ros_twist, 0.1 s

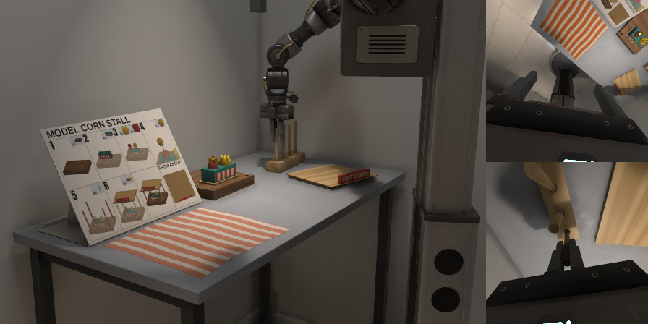R 335 -637 115, 0 0 -100, -90 43 0, 11. L 312 57 545, 0 0 -100, 0 -100 0, 110. Base. Camera 144 1375 519, 15 -96 -23, -99 -15 0

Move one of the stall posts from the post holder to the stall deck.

right_twist: {linear: {x: 0.000, y: -0.003, z: 0.131}, angular: {x: 0.00, y: 0.00, z: 0.00}}
right_gripper: {position: 0.000}
left_twist: {linear: {x: 0.000, y: 0.000, z: 0.000}, angular: {x: 0.00, y: 0.00, z: 0.00}}
left_gripper: {position: 0.110}
cmd_vel: {linear: {x: 0.000, y: 0.000}, angular: {z: 0.00}}
